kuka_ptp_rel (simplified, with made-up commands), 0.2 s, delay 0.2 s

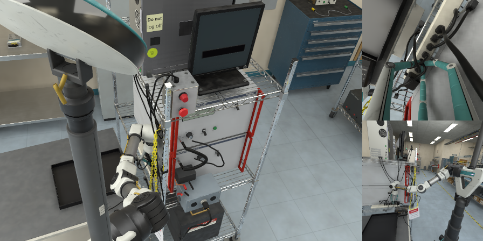R joints 49 13 57 51 -33 -80 61, 529 -655 88, 11 -13 -99, -38 -92 8, 6, tips 0 -13 199, 8 5 198, -4 4 197. Torso joints 530. Base. Camera -455 211 1608, 50 -55 -67, -70 -71 6

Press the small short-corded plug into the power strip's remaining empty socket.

PTP_REL {A1 -0.23, A2 -0.12, A3 0.13, A4 0.03, A5 -0.23, A6 0.28, A7 0.99}
GRIP(5.6)
SET_index({index_x 0.1, index_y -0.2, index_z -1.0})
